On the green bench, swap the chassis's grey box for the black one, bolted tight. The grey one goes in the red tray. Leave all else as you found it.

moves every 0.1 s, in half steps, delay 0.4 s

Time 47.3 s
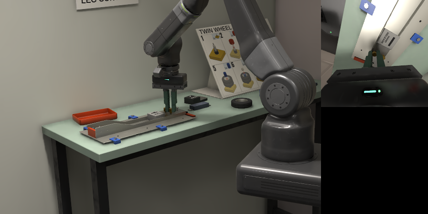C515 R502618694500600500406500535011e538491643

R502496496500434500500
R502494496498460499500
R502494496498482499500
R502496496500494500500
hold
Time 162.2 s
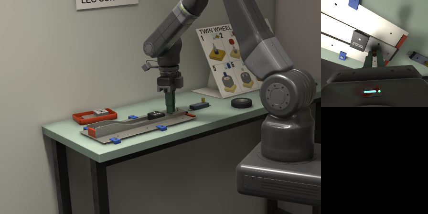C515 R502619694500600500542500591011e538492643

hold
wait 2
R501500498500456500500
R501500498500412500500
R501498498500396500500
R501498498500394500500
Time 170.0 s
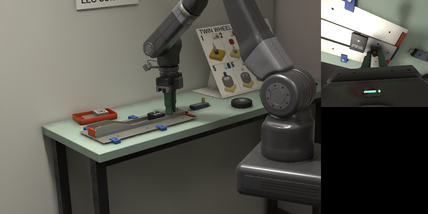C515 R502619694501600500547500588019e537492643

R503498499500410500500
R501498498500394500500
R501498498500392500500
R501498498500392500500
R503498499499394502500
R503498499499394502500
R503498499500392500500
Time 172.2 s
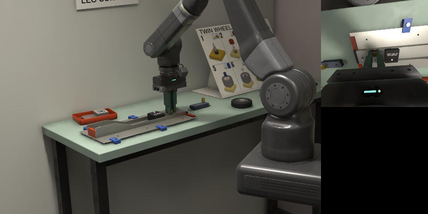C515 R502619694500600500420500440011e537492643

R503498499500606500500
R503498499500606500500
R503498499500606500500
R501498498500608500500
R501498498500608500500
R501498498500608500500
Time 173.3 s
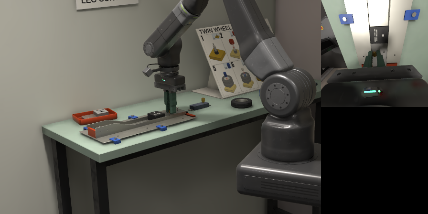C515 R502619694500600500445500583012e537492643

R501498498502572501500
R501498498500544500500
R501498498500520500500
R501498498500508500500
hold
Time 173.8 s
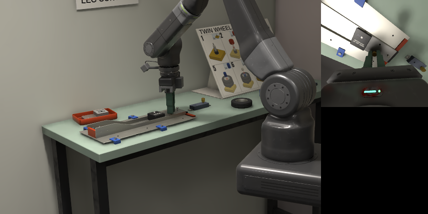C515 R502619694500600500533500594012e537492643

hold
R501498498500502500510
R501498498500502500508
hold
hold
hold
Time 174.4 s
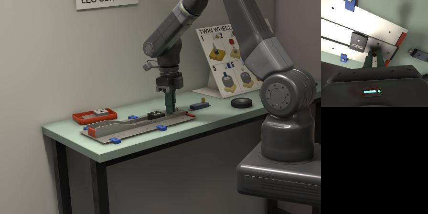C515 R502619694501600500546500589011e537492643

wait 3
R503492499
R503482499
R503474499500484500503
R504472502500456500500
R512476512500434500500
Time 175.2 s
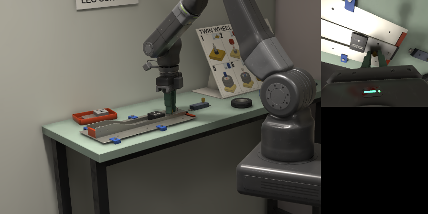C515 R502619694501600500547500588019e537492643

R525484526500420500500
R533492537499412502500
R539496544500412500500
R541498543500412500500
R538498541500412500500
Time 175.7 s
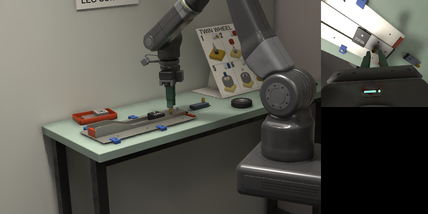C515 R503614695501600500526500596023e541489642

R536498540500410500500
R537500538500408500500
R537498538502410501500
R536498540502410501500
R536498540500408500500
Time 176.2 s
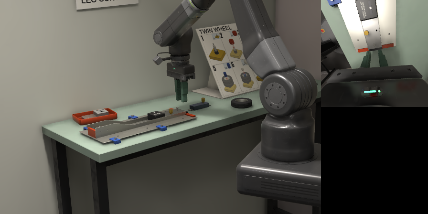C515 R513612707500600500441500581022e545490647

R534500539501408498500
R536498540501410498500
R539498539500412500500
R534502535500418500500
R526504529502428501500
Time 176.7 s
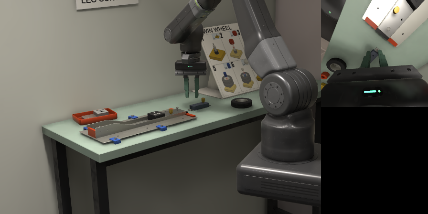C515 R523612718500600500400500508022e548492654

R516506517502442501500
R508506506500460500500
R503504499501478498500
hold
R501498498500498500500
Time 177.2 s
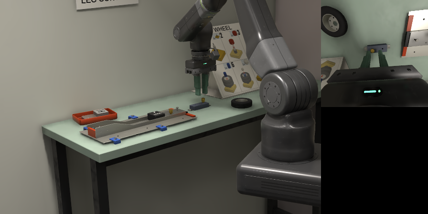C515 R532613729500600500424500435022e551495660

R501498498
hold
hold
hold
hold
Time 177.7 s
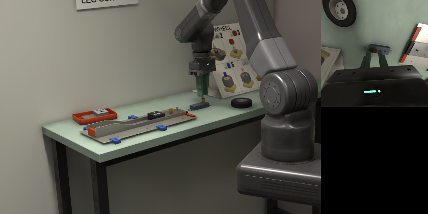C515 R533614730500600500438500421022e551495662

hold
R500496496
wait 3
R501500498502484501500
R501502498502464501500
R502504496500440500500
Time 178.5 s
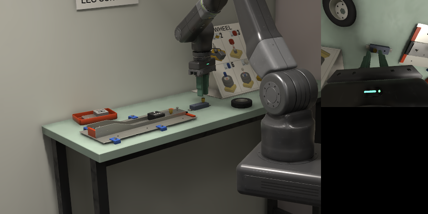C515 R533614730500600500438500421022e551495662

R500506496500424500500
R499508497500426500500
R502512496500440500500
R502514496500466500500
R501512498
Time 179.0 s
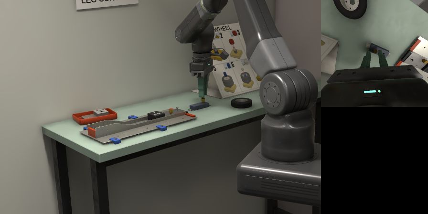C515 R533615729500600500468500405022e551495662

R499508497
R501504498500500500478
R502502496
hold
hold
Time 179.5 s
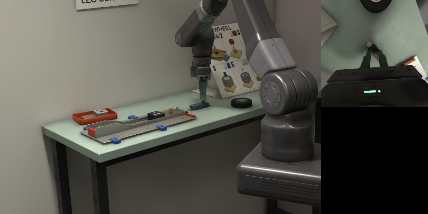C515 R532619729500600500503500400022e550497664

hold
hold
hold
hold
R501486498
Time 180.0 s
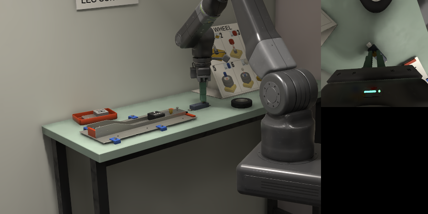C515 R533619729500600500504500400011e550497664

R499474497500496500500
R499462497502476501500
R496458494500452500500
R484462483500432500500
R468474471500418500500
R449486455500412500500
R438494445500414500500
R436496444500414500500
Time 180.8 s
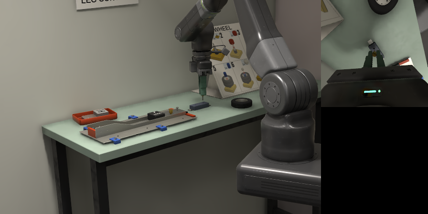C515 R532612729500600500522500402011e552494660

R440496446499410502500
R440498446499410502500
R442500447501410503500
R443500449500414500500
R446498451500418500500
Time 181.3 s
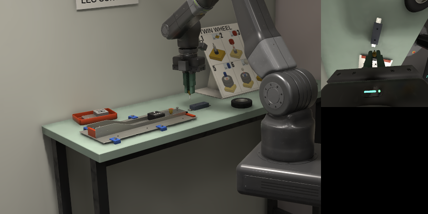C515 R518609718500600500585499448011e547491652

R455502460499428502500
R469508469499442502500
R484510483500458500500
R495508493500472500500
R501504498
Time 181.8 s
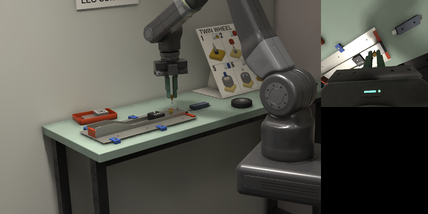C515 R502609704501600500596499528011e541491645

hold
R501500498500500500500
hold
R501498498
hold
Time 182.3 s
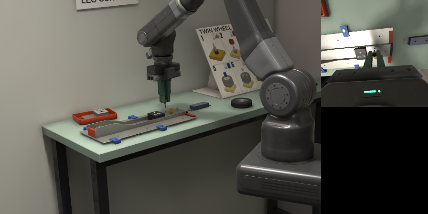C515 R498611700500600499580500560011e538491644

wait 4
R501502498
R502506501
R502508501
R502508501
R501508498
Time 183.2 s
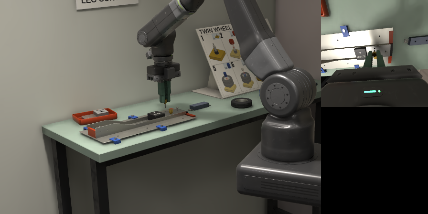C515 R498611700500600499580500560011e538491644

R501508498
R501506498
R501506498
R501508498
R501508498
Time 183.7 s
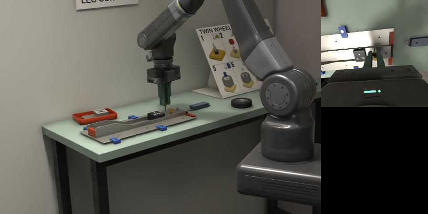C515 R498614700500600499580500560011e537492645

R501508498
R501506498
R501506498
R503506499
R503504499
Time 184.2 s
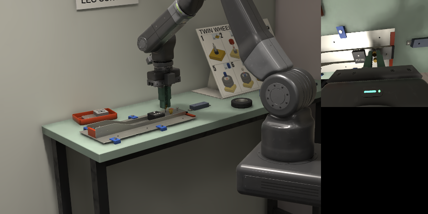C515 R498616700501600499580500560011e536493646

R501502498
hold
hold
R500502500502514501500
R500504500502534501500
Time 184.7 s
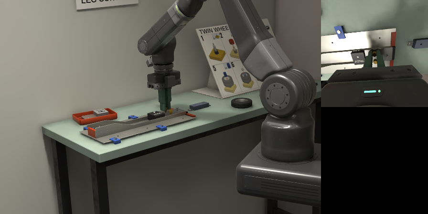C515 R498618700500600499580500560011e535494646

R500504500500564500500
R500504500500590500500
R500504500502602501500
R500504500500604500500
R500504500500604500500
R500504500502604501500
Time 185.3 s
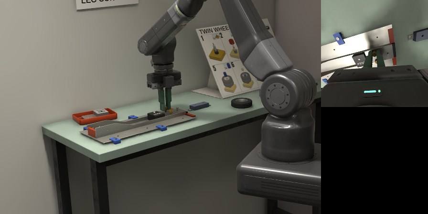C515 R498618700500600499593500537011e535494647

R500504500500604500500
R500504500500604500500
R500504500500604500500
R500504500500606500500
R500504500500606500500
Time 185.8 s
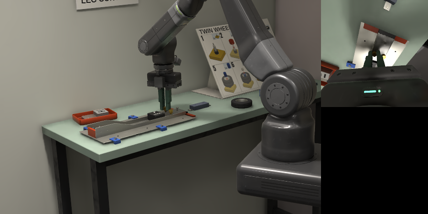C515 R498618700500600500584500445011e535494646

R500504500500604500500
R500504500500604500500
R500504500500604500500
R500504500500604500500
R501504498500604500500
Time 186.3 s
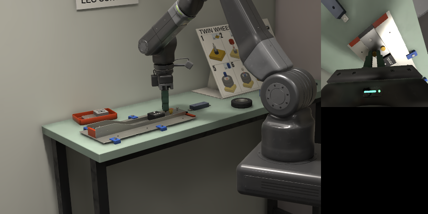C515 R498618700499600500501500400011e535494646

R501504498500604500500
R501504498500604500500
R501504498500604500500
R501504498500604500500
R501504498500604500500
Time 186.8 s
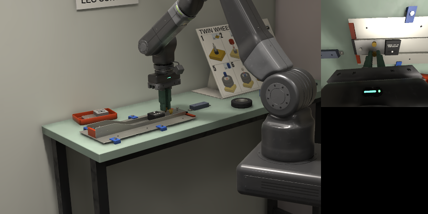C515 R498618700500600501418500442011e535494646

R501504498500604500500
R501504498500604500500
R501504498500604500500
R501504498500604500500
R501504498500604500500
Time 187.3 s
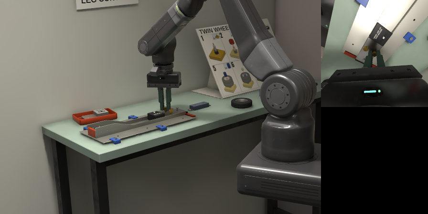C515 R498618700500600501406500535011e535494646

R501504498500604500500
R501504498500602500500
R501502498500588500500
R501502498500570500510
R501502498500544500508
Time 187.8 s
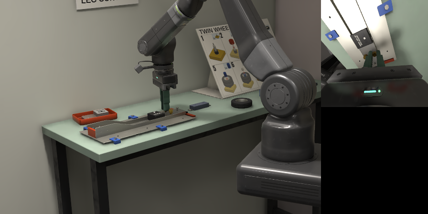C515 R498618700501600500476500597011e535494646

R501502498500520500500
hold
hold
hold
hold
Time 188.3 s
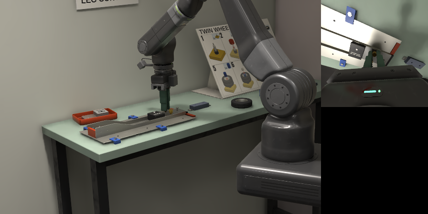C515 R498618700501600500545500589011e535494646

hold
R501500498500456500500
R501500498500412500500
R501498498500396500500
R501498498499396502500
R501498498499396502500
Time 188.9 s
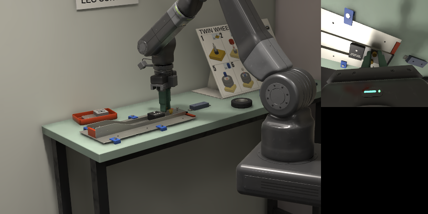C515 R498619700501600500543500590019e535494647

R503498499500394500500
R503498499500394500500
R501498498500394500500
R501498498500394500500
R501498498500394500500
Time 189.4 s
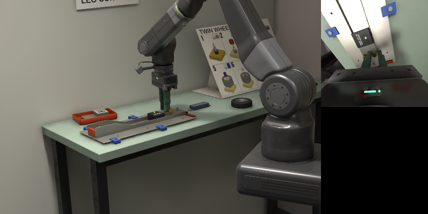C515 R498619700500600500450500587019e535494647

R501498498500396500500
R501500498500396500500
R501500498500394500500
R501498498500394500500
R501498498500394500500
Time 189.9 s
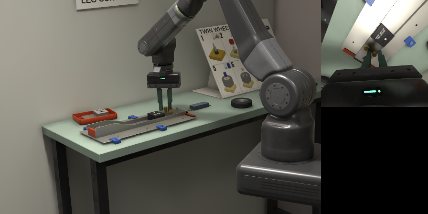C515 R498619700500600500400500505019e535494646

R501498498500394500500
R501498498500394500500
R503498499500394500500
R503498499500396500500
R501498498500396500500
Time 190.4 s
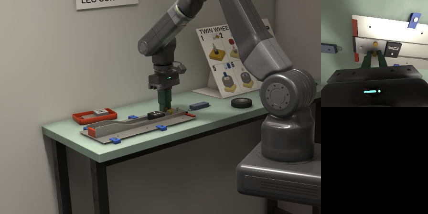C515 R498619700500600500442500419019e535494646

R501498498500394500500
R501498498500394500500
R501498498500394500500
R501498498500394500500
R501500498500394500500
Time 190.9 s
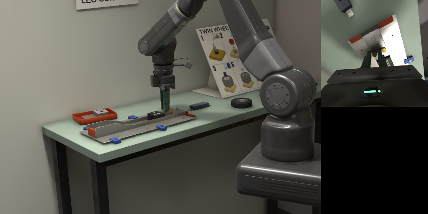C515 R498619700500600500536500407019e535494646

R501500498500396500500
R501498498500396500500
R501498498499396502500
R501498498499412502500
R503498499500432500481
